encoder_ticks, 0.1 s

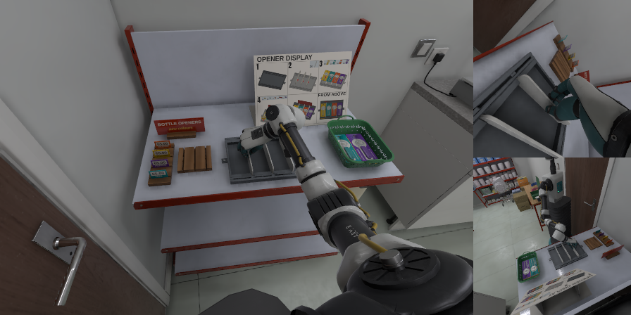R joints 31 32 75 63 -80 -82, 567 -379 884, 34 -8 -94, 34 94 5, 0, tips 15 40 125, 24 54 125, 5 53 125, -10 43 56, -22 42 51. Torso joints 377. Base. Head -29 45. Camera 72 -45 1479, 60 -35 -72, -49 -87 1
2401,2411,2905,2769,1137,1113,0,15,40,125,24,54,125,5,53,125,-10,43,56,-22,42,51,377,0,0,2048,1713,2560

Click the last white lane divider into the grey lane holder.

2401,2413,2911,2770,1135,1118,0,17,62,116,21,44,121,5,40,118,-11,42,56,-22,42,51,377,0,0,2048,1713,2560
